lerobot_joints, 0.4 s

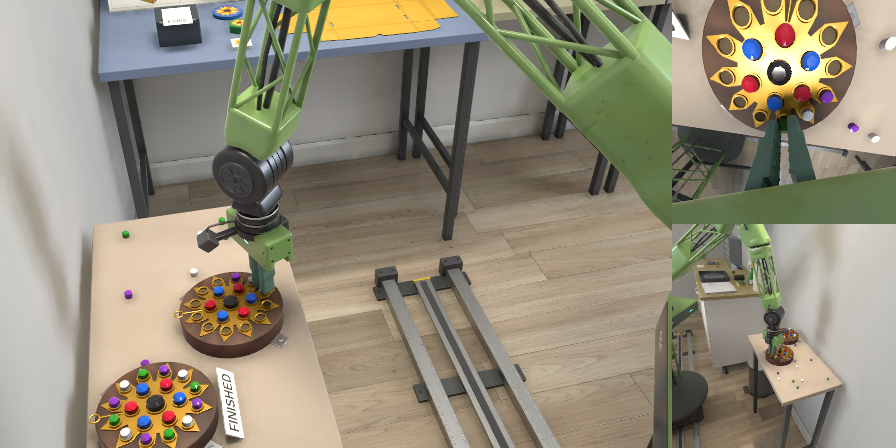R joints 5 47 118 1 16 -64, 762 -60 42, 0 0 -100, 85 -52 0, 11. Torso joints 696. Camera 370 680 839, 27 -73 -63, -94 -34 0
{"j1.pos": 4.9, "j2.pos": 46.9, "j3.pos": 117.5, "j4.pos": 0.5, "j5.pos": 15.6, "j6.pos": -64.1, "grip.pos": 10, "t1.pos": 695.6}

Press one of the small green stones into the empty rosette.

{"j1.pos": 4.9, "j2.pos": 47.9, "j3.pos": 117.5, "j4.pos": 0.5, "j5.pos": 14.5, "j6.pos": -64.0, "grip.pos": 0, "t1.pos": 695.6}
